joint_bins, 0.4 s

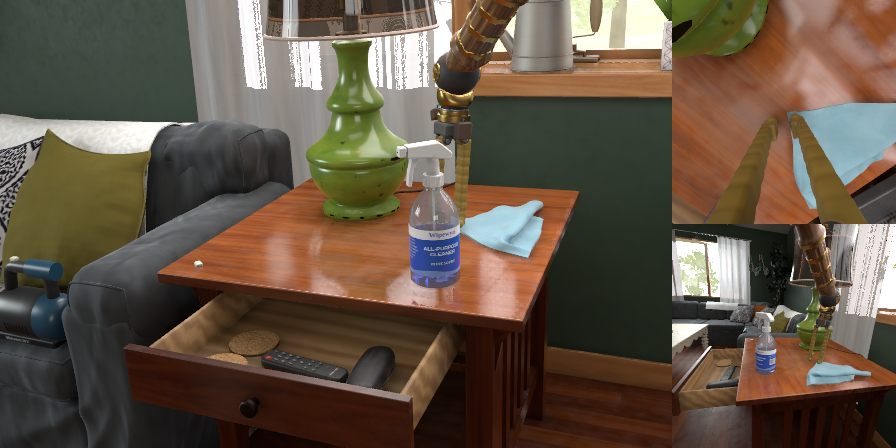R joints -40 57 71 7 53 -14, 823 710 656, -7 6 -100, 76 -65 -10, 26. Camera -645 274 1188, 85 41 -33, 41 -91 -7

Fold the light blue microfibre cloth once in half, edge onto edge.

123 127 129 127 129 109 47
